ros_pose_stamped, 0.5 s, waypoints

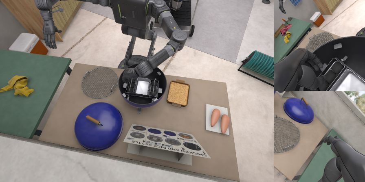R 495 -370 301, -1 0 -100, 93 38 -1, 96, tips 14 -35 107, 21 128 109, 4 130 109, -15 125 107, -31 119 91. L 549 218 196, 2 1 -100, 11 99 1, 20, tips 15 -29 124, 21 -64 125, 4 -65 125, -12 -65 121, -27 -67 109. Base. Camera 978 461 973, -41 -20 -89, -38 92 -3
right_pose: {position: {x: 0.4948, y: -0.3704, z: 0.3014}, orientation: {x: -0.557, y: -0.830, z: 0.002, w: 0.002}}
right_gripper: {position: 0.0960}
right_thumb: {thumb_x: 0.0144, thumb_y: -0.0353, thumb_z: 0.1072}
right_index: {index_x: 0.0213, index_y: 0.1277, index_z: 0.1086}
right_middle: {middle_x: 0.0043, middle_y: 0.1295, middle_z: 0.1092}
right_ring: {ring_x: -0.0146, ring_y: 0.1255, ring_z: 0.1075}
right_little: {little_x: -0.0313, little_y: 0.1186, little_z: 0.0905}
left_pose: {position: {x: 0.5492, y: 0.2182, z: 0.1955}, orientation: {x: 0.055, y: 0.998, z: 0.005, w: 0.009}}
left_gripper: {position: 0.0205}
left_thumb: {thumb_x: 0.0152, thumb_y: -0.0293, thumb_z: 0.1241}
left_index: {index_x: 0.0205, index_y: -0.0645, index_z: 0.1251}
left_middle: {middle_x: 0.0041, middle_y: -0.0650, middle_z: 0.1251}
left_ring: {ring_x: -0.0124, ring_y: -0.0651, ring_z: 0.1214}
left_little: {little_x: -0.0273, little_y: -0.0671, little_z: 0.1093}
base: {forward: 0.0000, left: 0.0000, turn_left: 0.000}

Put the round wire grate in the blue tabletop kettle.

right_pose: {position: {x: 0.4989, y: -0.3569, z: 0.2817}, orientation: {x: -0.509, y: -0.861, z: 0.016, w: 0.014}}
right_thumb: {thumb_x: 0.0151, thumb_y: -0.0225, thumb_z: 0.1168}
right_index: {index_x: 0.0212, index_y: 0.1128, index_z: 0.1201}
right_middle: {middle_x: 0.0043, middle_y: 0.1135, middle_z: 0.1211}
right_ring: {ring_x: -0.0126, ring_y: 0.1148, ring_z: 0.1169}
right_little: {little_x: -0.0281, little_y: 0.1085, little_z: 0.0987}
left_pose: {position: {x: 0.5518, y: 0.2073, z: 0.2053}, orientation: {x: -0.009, y: 1.000, z: 0.006, w: 0.008}}
left_gripper: {position: 0.0237}
left_thumb: {thumb_x: 0.0152, thumb_y: -0.0281, thumb_z: 0.1241}
left_index: {index_x: 0.0205, index_y: -0.0665, index_z: 0.1251}
left_middle: {middle_x: 0.0041, middle_y: -0.0660, middle_z: 0.1251}
left_ring: {ring_x: -0.0124, ring_y: -0.0671, ring_z: 0.1214}
left_little: {little_x: -0.0273, little_y: -0.0691, little_z: 0.1093}
base: {forward: 0.0000, left: 0.0002, turn_left: 0.000}
